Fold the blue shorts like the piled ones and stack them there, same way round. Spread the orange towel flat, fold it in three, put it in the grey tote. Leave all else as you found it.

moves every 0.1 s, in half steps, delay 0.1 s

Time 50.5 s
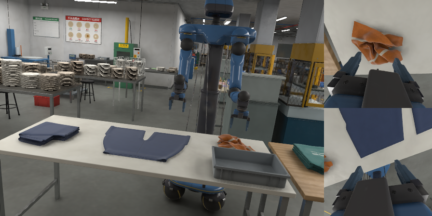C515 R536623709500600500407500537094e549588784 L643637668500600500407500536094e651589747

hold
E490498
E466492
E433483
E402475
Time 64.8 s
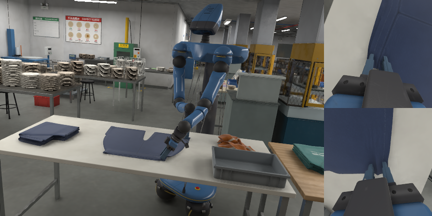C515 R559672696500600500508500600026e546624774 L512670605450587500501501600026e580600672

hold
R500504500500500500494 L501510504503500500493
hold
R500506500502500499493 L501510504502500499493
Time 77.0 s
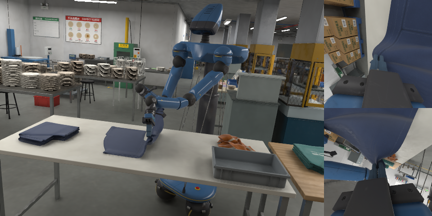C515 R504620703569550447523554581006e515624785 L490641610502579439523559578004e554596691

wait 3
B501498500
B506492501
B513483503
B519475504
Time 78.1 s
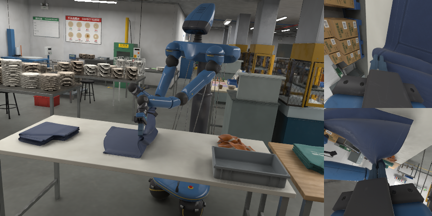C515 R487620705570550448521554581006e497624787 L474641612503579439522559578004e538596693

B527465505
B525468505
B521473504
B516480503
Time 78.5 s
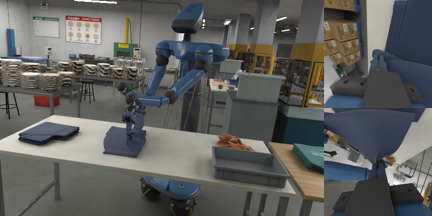C515 R468620706571550449520554581006e477624789 L457641613504579439521559578004e519596696

B510487502
hold
hold
hold
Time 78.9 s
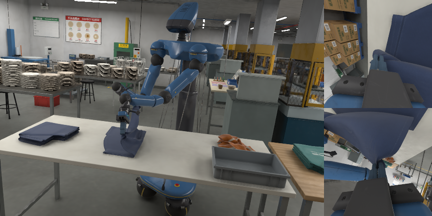C515 R460620706571549450520554582006e469624789 L450641613505579439520559578004e512596697

hold
hold
hold
hold
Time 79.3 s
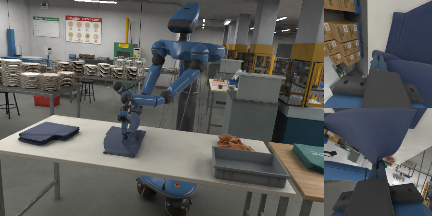C515 R462619706571550450519554582006e469624789 L452641613505579439520559578004e513596697

hold
hold
hold
hold
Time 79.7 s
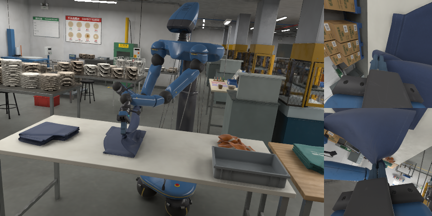C515 R461620706571550450520554582006e469624789 L451641613505579439520559578004e512596697

hold
hold
hold
hold
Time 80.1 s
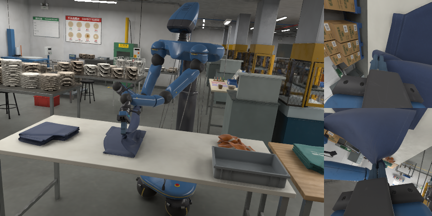C515 R461620706571550450520554582006e469624789 L451641613505579439520559578004e512596697

hold
hold
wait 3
R504498499 L504498499 B501498500
R510498500 L510498500 B503497500
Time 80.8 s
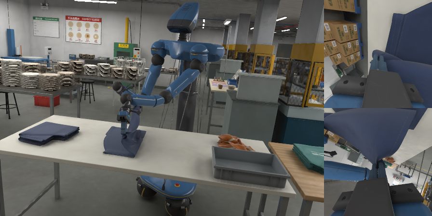C515 R461620706571550450520554582006e469624789 L451641613505579439520559578004e512596697

R513500500 L513500498 B504495500
R515500496 L515500496 B505493499
R519500496 L520500497 B506491499
R523500498 L525498496 B507491499
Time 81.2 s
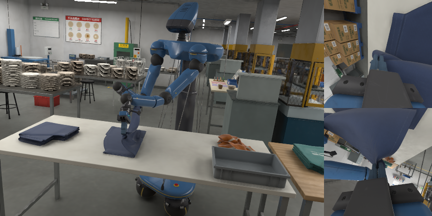C515 R461619706571550450519554582006e468624790 L451641613505579439520559578004e512599697

R526500498 L526500495 B507490499
R529498496 L531500494 B508489499
R531498494 L532498496 B509488500
R529500496 L531500494 B509488500
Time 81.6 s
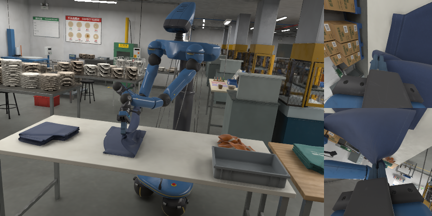C515 R461620706571550450520554582006e465625792 L451641613504579439521559578004e510603699

R529500496 L531500494 B509487499
R531498494 L531498494 B509488499
R529498496 L529498496 B509488499
R528500497 L529500496500498500500 B508489499
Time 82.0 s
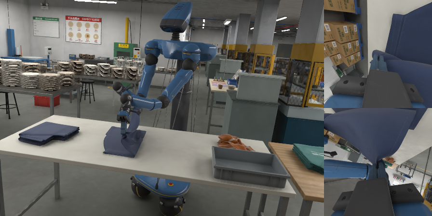C515 R461619706571550450520554582006e461626794 L451641613504579439521559578004e508607701

R525500496500498500500 L526500495 B507490499
R523498497 L522498496 B506492500
R519498498 L520498497 B505493500
R516498498 L516498498 B504494500
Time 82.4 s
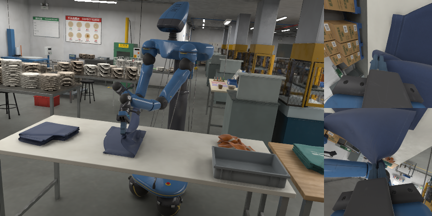C515 R461620706571550450519554582006e458627795 L450641613505579439520559578004e506609702

R512498499 L512500499 B503496499
B502498500
R503500500 L504500499
R504500499 B500499500
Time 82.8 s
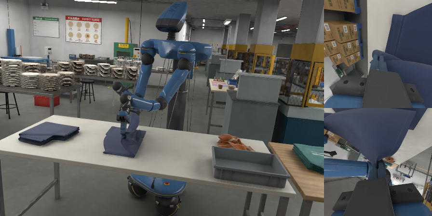C515 R461619706571550450520554582006e457627796 L450641614505579439520559578004e505610703

R506498498 L504498499 B501498500
R506498501 L506496501 B502497500
R506498501 L507498500 B502497500
R507500500 L509500498 B503496499
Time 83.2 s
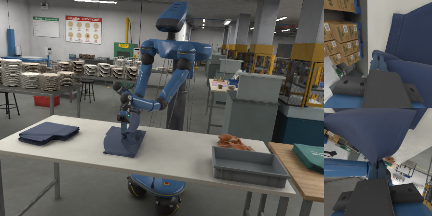C515 R461619706571550450519554582006e456627796 L451641613504579440520559578004e504611703

R512500499 L510500497 B504495499
R514500499 L513500498 B504495500
R516498498 L516500498 B504495500
R516498498 L519498498 B504494500
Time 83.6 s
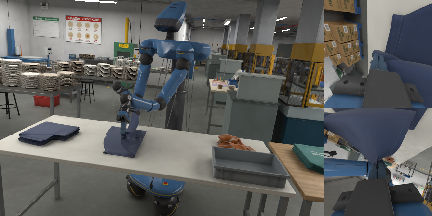C515 R461620706571550450520554582006e455628797 L450641613504579439520559578004e503612704

R518500497 L519498495 B505493499
R519500498 L518498497 B506492499
R518498497 L518500497 B506492499
R518498497 L520500497 B506492500
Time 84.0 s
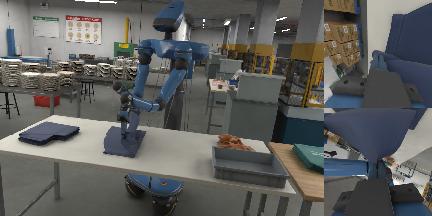C515 R461620706571550450520554582006e452628798 L450641613504579439521559578004e502613705

R520500497 L522500496 B506492500
R523500497 L522498496 B506491500
R523498497 L522498496 B506491499
R520498497 L523498497 B506492499
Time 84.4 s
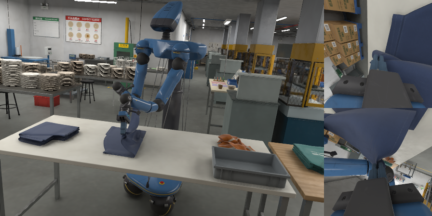C515 R461620706571550450520554582006e449628800 L450641613504580440521559578004e500615706

R519500498 L520498497 B506492499
R520500497 L520500497 B506492500
R520498497 L522500496 B506492500
R519498498 L519498495 B505493500
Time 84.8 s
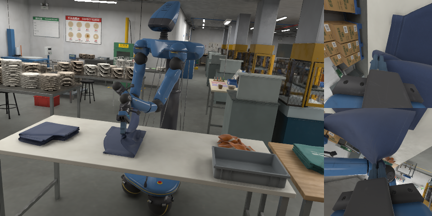C515 R461620706571550450520554582006e446628801 L450641614504580439521559578004e498616707

R519500498 L518500497 B505493499
R518498497 L517500499 B505493499
R515498496 L516498498 B505494500
R513498497 L513498497 B504495500
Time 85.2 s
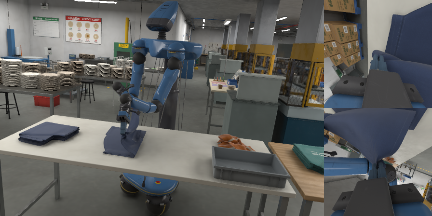C515 R461620706570550449520554582006e443629802 L450641614504580439521559578004e496617708

R512500499 L513500497500498500500 B503495499
R510500500 L513500497 B503496499
R508498501 L510498500 B502497500
R507498499 L506498501 B502497500
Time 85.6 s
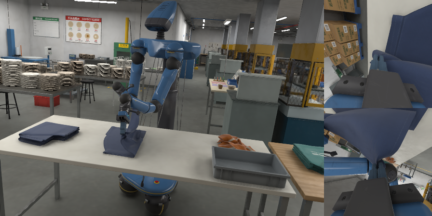C515 R460620706570550449520554581006e442629803 L450641613505580440520558579004e495618709

R504500499500498500500 L504498499
R503500500
hold
R503498500 L503500500 B500500500
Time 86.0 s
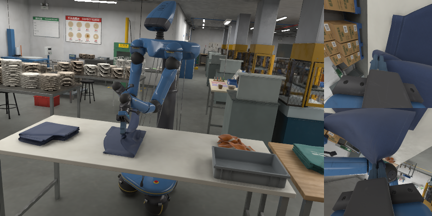C515 R460620706571550450520554582006e441629803 L450641614505580440520558579004e494618709

R503498500 L503500500 B501499500
L503500500
R502500499 L502498499 B501498500
R504500499 L504498499 B501498500
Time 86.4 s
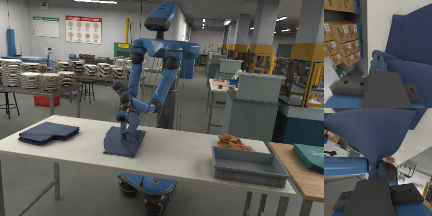C515 R461619706571550450520554582006e440629803 L450641613504580440520558579004e494618709

R506498501 B502498500
R506498501 L507500499 B502498500
R507498499 L509500498 B502497500
R507500499 L509500498 B502497500
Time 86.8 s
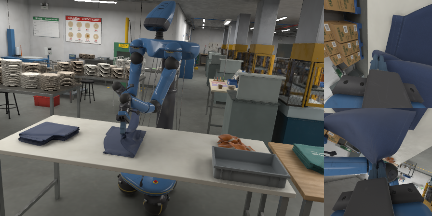C515 R461619706571550450520554582006e440629803 L450641613505580440520558579004e493619709

R507500499 L507498499 B502497500
R509500498 L507498499 B502497500
R510498500 L509498498 B503496500
R510498500 L510498497 B503496499
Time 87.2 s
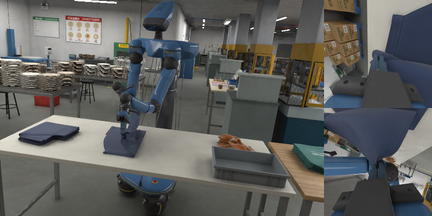C515 R461620706571550450520554582006e439629803 L450641614505580440520558579004e493619710

R509500498 L509500498 B503496499
R509500498 L509500498 B503496500
R510498500 L512498499 B503496500
R512498499 L512498499 B503496500
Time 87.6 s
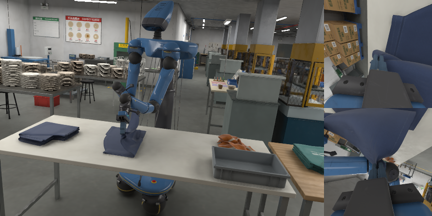C515 R460620706571550450520554582006e437629804 L450641613504580440520559578004e491619710

R512500499 L512500499 B503496500
R512500499 L512500499 B503496500
R510500500 L512500499 B503496499
R510498500 L512498499 B503496499
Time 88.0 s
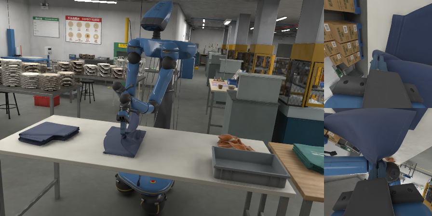C515 R461620706571550450520554582006e435629804 L450641613504580440521558579004e490620711

R510498500 L509498498 B503495500
R510500500 L509498498 B503496500
R509500498 L512498499 B503496500
R510498497 L512500499 B503496500
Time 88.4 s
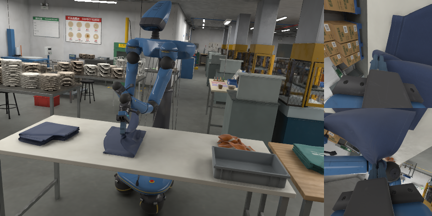C515 R460620707571550450520554582006e433629805 L450641614504580440521558578004e489620712

R512498499 L510500497 B503496500
R510498500 L509498498 B502497499
R507500499 L507498499 B502497499
R507500499 L507500499 B502497500
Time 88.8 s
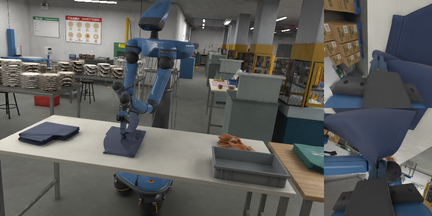C515 R460619706571550450520554582006e432629805 L450641613504580440521558578004e488621712

R507500499 L507500499 B502497500
R506500501 L507500499 B502497500
R506498501
R504498499 L504498499 B502498500
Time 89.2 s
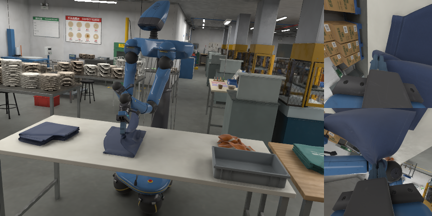C515 R460620706571550450520554582006e431629805 L450641614504580440521558578004e487621713

R504498499
R503500500 L504500499
L503500500 B500499500
R503498500 L503498500
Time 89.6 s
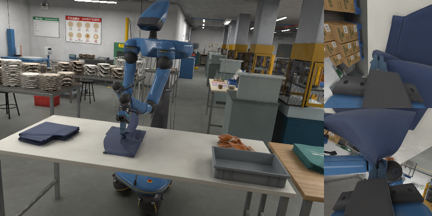C515 R460620706571550450520554582006e430629805 L449641613504580440521558578004e487621713

hold
hold
R500500500
hold
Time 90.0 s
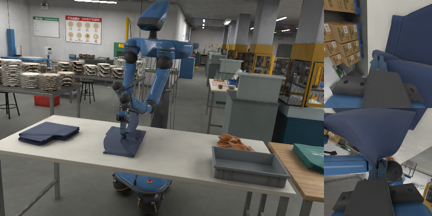C515 R460619707571550450520554582006e430629805 L450641614504580440521558578004e487621713

hold
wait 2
R498498501
R498496501502500499500 L498500501500500497500
R494492502502498496500 L498500501501502494500
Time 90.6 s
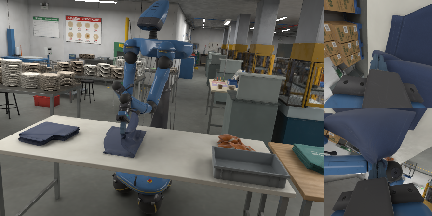C515 R460619707571550450520554582006e430629805 L450641614505580440521558578004e486621713

R492492503503498495500 L497500502501502494500
R489490506503498495500 L497502502502502493500
R488486507505498493500 L495502504503504490500
R485486507507498492500 L492502503502504486500
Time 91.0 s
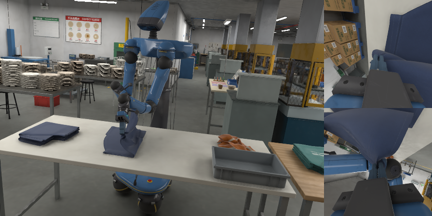C515 R458617707573548452521551583006e429628804 L449641614508580441525556579004e485621713

R481488508508496491500 L492504503502504486500
R476490508510496487500 L492504503502506483500
R476490508510496487500 L491508505504506482500
R475494510510496487500 L488508504505506481500
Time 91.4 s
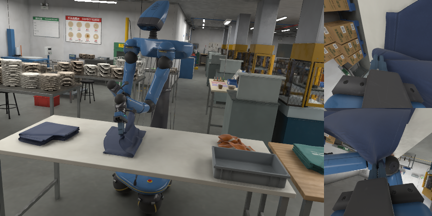C515 R453615709579545458523542588006e426627801 L447643615516580442536550579004e482619711

R472500509510496487500 L490508503505506481500
R470508511511496489500 L490510503504506482500
R469514509510496490500 L490512503502506483500
R469520509509496488500 L490512503502506483500
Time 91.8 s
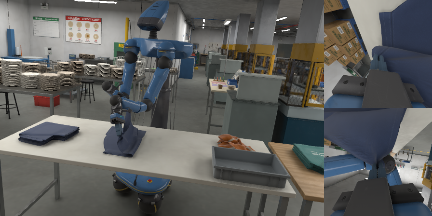C515 R447616711583541463524534591006e424627800 L445645616524579444545542579004e479617710

R470528511509496488500 L488514504503506485500
R471532508510496490500 L490514503503506485500
R471532508508496491500 L491514502503506485500
R473530508508496491500 L490514503502504486500
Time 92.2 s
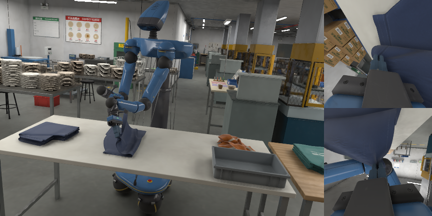C515 R440622712588536468524526594006e421627800 L442648616531577444553535578004e475615709

R473532508508496491500 L490516503503504488500
R475532507507498492500 L491516502503504488500
R475532507506498495500 L491516502503504490500
R478534507506498495500 L491516502501504492500
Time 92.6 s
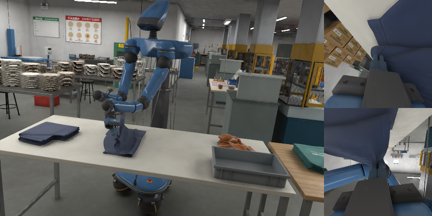C515 R435630714590532471523519595006e419626800 L440652617537575445558527577004e472613708

R477534506505498493500 L493516501501504492500
R479536506505498493500 L494516502501504492500
R481538505506498495500 L494516502501504492500
R482538506505498496500 L493516501503502490500
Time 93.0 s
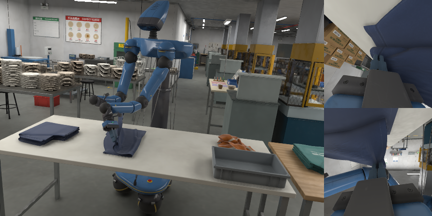C515 R430638715592528474523514596006e417626799 L438655618541573445561523576004e470612708

R485536507505498496500 L493516501502502493500
R487536505505498496500 L494516502501502494500
R488536504503498498500 L496518501501502494500
R488536504503500498500 L497516500502502496500
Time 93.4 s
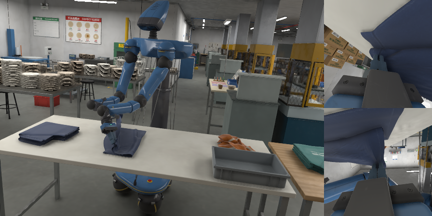C515 R426647716594526476522510597006e414624797 L437660618545571445563518575004e466609706

R490534503504500499500 L497516500502502496500
R492530503504498499500 L497514500500502497500
R494528502 L497512500500502497500
R495524504502500499500 L498510501500502497500
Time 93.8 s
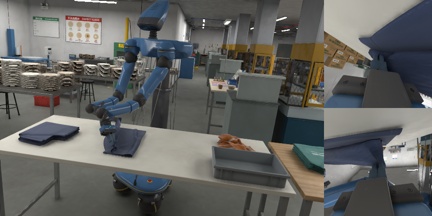C515 R424654716594525477521508597006e412623795 L436663618546570446565516575004e465608705

R497520502502500499500 L498508501500502497500
R498516501 L500506500
R498512501 L500504500
R498508501
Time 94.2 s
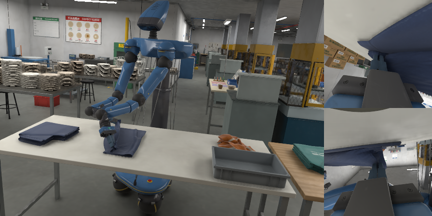C515 R424657716594524477521507597006e411623794 L436665618547570445565515574004e464607705

R498504501 L499502498500502497500
R500502503502498499500
L502500499500500500500
hold
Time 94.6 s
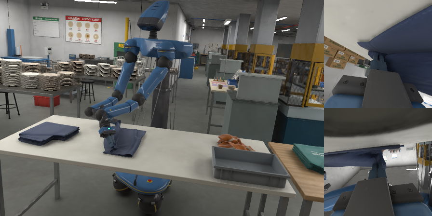C515 R423658717595524478521507598006e411622793 L435665618547569445566514574004e464606705

hold
R503498500 L502498499501500502500
R504496499 L504496499502500503500
R509490498 L507494499504498505500
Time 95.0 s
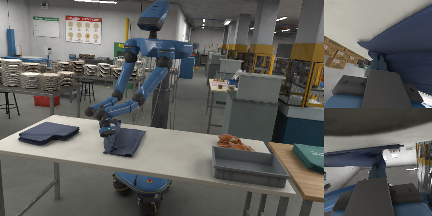C515 R424658717595524478521507598006e411622793 L436665618546570446565514574004e464607705

R514486499 L512490499503496508500
R519484498 L516486498506494511500
R523480497 L519484495507492512500
R529474495 L520480497510490515500
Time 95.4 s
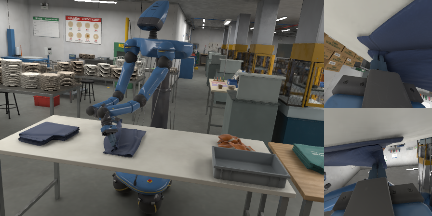C515 R427655716595524478521507598006e413623794 L438662618544575450561516577004e467609705

R532470495 L523478497511488517500
R536466494500500500500 L528474496512488521500
R538464493 L529472495513486523500
R541464494 L529472495513486523500
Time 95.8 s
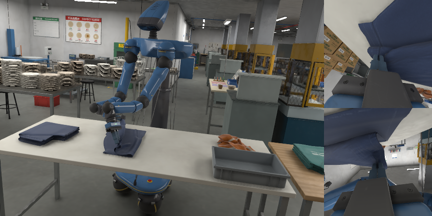C515 R434648715595524478521507598006e417625797 L444657617536585460552518584004e472610703

R541462494500500500500 L529472495513486523500
R541462494 L528474496513486523500
R539464495 L528472496513486523500
R539462495 L529470495513486523500
